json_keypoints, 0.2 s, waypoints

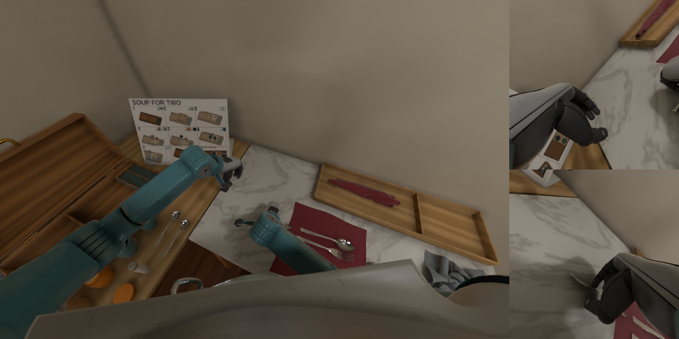R 346 -100 843, 0 0 -100, 84 -54 0, 0, tips 17 37 105, 19 54 108, 7 44 64. L 473 23 962, 0 0 -100, -77 64 0, 28, tips 15 -25 124, 21 -68 125, 4 -68 125. Base. Camera 104 -9 1493, 60 -8 -79, -13 -99 0
{"right": {"points": [345.9, -100.6, 963.2, 338.0, -94.9, 843.1, 354.8, -105.8, 843.2], "thumb": [17.2, 36.7, 105.3], "index": [18.9, 53.5, 107.8], "middle": [6.6, 44.3, 64.3]}, "left": {"points": [473.3, 22.7, 1082.4, 455.1, 38.4, 962.4, 491.7, 7.7, 962.3], "thumb": [15.3, -25.3, 124.1], "index": [21.1, -67.9, 125.1], "middle": [4.4, -68.1, 125.2]}, "base": [0.0, 0.0, 0.000]}

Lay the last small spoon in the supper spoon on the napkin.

{"right": {"points": [343.6, -103.2, 963.2, 335.7, -97.6, 843.1, 352.5, -108.5, 843.2], "thumb": [17.6, 38.2, 104.1], "index": [19.9, 50.9, 106.3], "middle": [6.5, 44.4, 64.2]}, "left": {"points": [473.3, 22.6, 1082.4, 455.1, 38.3, 962.4, 491.6, 7.7, 962.4], "index": [21.4, -67.4, 125.0], "middle": [4.4, -67.9, 125.2]}, "base": [-0.1, -0.2, 0.000]}
